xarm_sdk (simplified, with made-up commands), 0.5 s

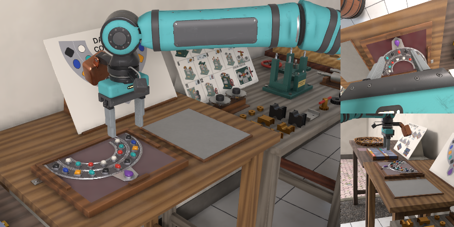R 762 346 979, 0 0 -100, 35 94 0, 70. Camera 255 1126 1450, 40 -81 -43, -89 -45 1
arm.set_servo_cartesian([762.1, 345.8, 978.9, -179.9, 0.0, 159.8])
arm.set_gripper_position(539)

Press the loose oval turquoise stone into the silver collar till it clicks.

arm.set_servo_cartesian([760.9, 344.2, 980.7, -179.8, -0.1, 159.8])
